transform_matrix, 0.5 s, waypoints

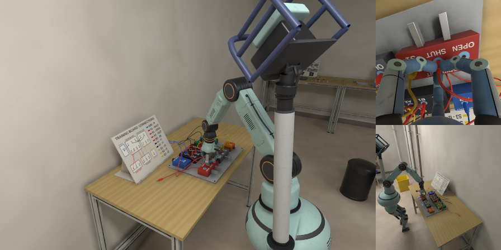R 417 -238 881, 0 1 -100, 70 72 0, 6, tips 0 -11 131, 11 5 132, -10 5 132. Base. Camera -136 878 1661, 49 -78 -39, -85 -53 0
matrix: -0.716 0.698 0.000 0.417 0.698 0.716 0.006 -0.238 0.005 0.004 -1.000 0.881; gripper: 0.006; thumb: 0.000 -0.011 0.131; index: 0.011 0.005 0.132; middle: -0.010 0.005 0.132
base: 0.000 0.000 0.000

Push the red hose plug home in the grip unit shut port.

matrix: -0.716 0.698 0.000 0.417 0.698 0.716 0.006 -0.237 0.004 0.004 -1.000 0.883; gripper: 0.021; thumb: 0.000 -0.021 0.131; index: 0.018 0.010 0.132; middle: -0.018 0.009 0.132
